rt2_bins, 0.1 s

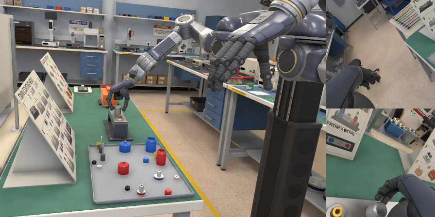R 477 -388 966, -1 0 -100, 88 -47 -1, 37, tips 15 21 124, 24 73 126, 6 73 126, -10 40 65, -22 39 60. L 361 380 1226, 0 0 -100, -100 0 0, 96, tips 15 12 123, 21 -106 124, 4 -106 125, -13 -107 122, -28 -104 102. Base. Camera 664 867 1314, -29 -92 -26, -96 28 8

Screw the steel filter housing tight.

0 128 128 128 129 129 152 156 128 128 128 128 128 128 128 128 128 128 128 129 128 128 128 128 128 128 128 128 128 0 128 128 128 128 128 128 128 128 128 128 128 128 128 128 128 128 128 128
